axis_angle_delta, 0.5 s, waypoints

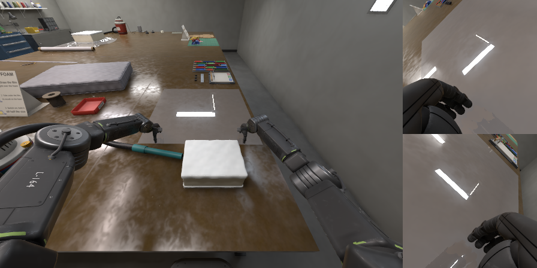R 703 -242 19, -1 0 -100, 100 -1 -1, 72, tips 13 -3 104, 18 81 106, 3 81 105, -10 82 102, -24 82 89. L 708 258 17, 0 0 -100, -100 1 0, 72, tips 12 3 105, 18 -81 105, 3 -81 105, -11 -82 102, -23 -81 89. Base. Head 0 43. Camera 138 0 569, 73 0 -68, 0 -100 0

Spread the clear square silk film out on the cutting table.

right position: 0.0 0.0 -0.8; gripper: 7.2; thumb: 0.0 0.0 0.0; index: 0.0 0.1 0.0; middle: 0.0 0.0 0.0; ring: 0.0 0.0 0.0
left position: 0.0 0.0 -0.7; rotation: 0.34 -0.84 0.42 0.1; gripper: 7.2; thumb: 0.0 0.0 0.0; index: 0.0 0.0 0.0; middle: 0.0 0.0 0.0; ring: 0.0 0.0 0.0; little: 0.0 -0.1 -0.1
base: 0.0 0.0 0.0
head: 0.2 0.0
